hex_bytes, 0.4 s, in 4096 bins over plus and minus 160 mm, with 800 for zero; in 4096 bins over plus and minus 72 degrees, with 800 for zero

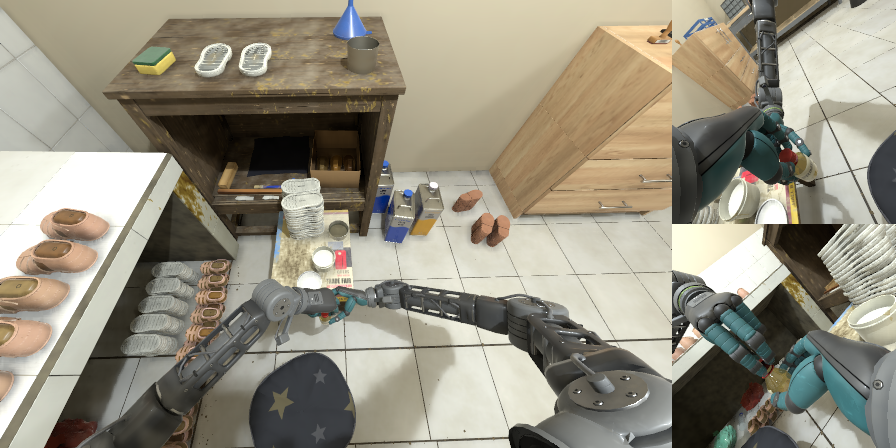R -29 776 153, -72 19 -67, -69 -4 72, 32, tips 15 23 124, 21 71 125, 4 70 125, -13 68 121. L -36 730 151, 0 100 0, -96 0 -26, 15, tips 16 -33 124, 24 -64 125, 6 -61 124, -10 -43 56. Base. Camera 1176, 0 85 53, 100 0 0

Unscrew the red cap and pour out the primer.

8027EA8056637F4847D1D80080080080080080080080080080080080080581580A7F67FF343FFF8008368178067D480F800800800800800800800800800
